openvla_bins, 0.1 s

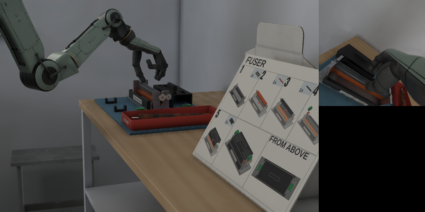R -34 -109 1802, 13 96 26, 94 -20 27, 38, tips 19 28 148, 31 85 150, 8 84 149, -13 50 77. Base. Camera 411, 1 -97 -22

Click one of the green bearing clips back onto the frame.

128 128 128 128 128 128 84 128 128 128 128 128 128 128 128 128 128 128 128 128 128 128
